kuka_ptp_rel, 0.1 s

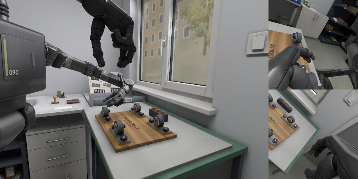R joints -23 133 42 121 112 -43 24, 416 -157 347, 0 0 -100, 82 58 0, 37, tips 15 21 124, 24 72 125, 6 73 125, -10 40 66, -22 39 59. L joints 59 67 -76 78 145 -94 -41, 313 310 131, -80 -37 -47, -42 91 0, 72, tips 15 -3 125, 23 -90 125, 6 -91 125, -10 -41 66, -21 -39 59. Torso joints 276. Base. Camera 467 -503 335, 1 99 -15, 100 0 2

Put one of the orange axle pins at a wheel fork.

R: GRIP(36.7)
L: PTP_REL {A1 0.02, A2 0.10, A3 0.06, A4 0.12, A5 0.03, A6 -0.02, A7 0.08}
L: GRIP(72.0)
